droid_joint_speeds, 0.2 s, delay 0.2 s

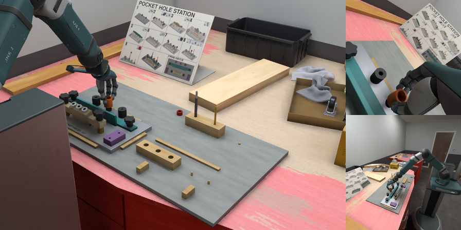R joints 72 43 98 2 0, 263 -590 78, 0 0 -100, 31 -95 0, 22, tips 15 27 124, 24 64 125, 6 64 125. Torso joints 753. Base. Camera -736 309 779, 53 -68 -50, -78 -62 1

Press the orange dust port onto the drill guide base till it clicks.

[0.00, 0.05, 0.00, -0.06, 0.01, 0.92, 0.000, 0.000, 0.000, 0.000, 0.000, 0.000, 0.000, 0.000, 0.000, 0.000, 0.000, 0.000, 0.00]
